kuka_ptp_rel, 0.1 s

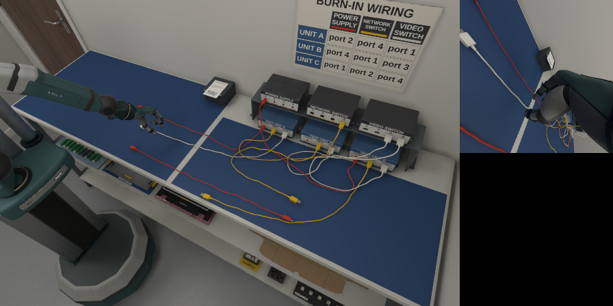R joints -57 23 116 -2 -36, 367 467 975, 40 -3 -92, 8 100 0, 15, tips 15 26 124, 15 67 125, 7 43 74. Torso joints 632. Base. Camera 1107 -52 1819, -37 50 -78, 87 49 -10

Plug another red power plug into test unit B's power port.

GRIP(14.4)
SET_base({forward -13.0, left 0.0, turn_left 0.04})
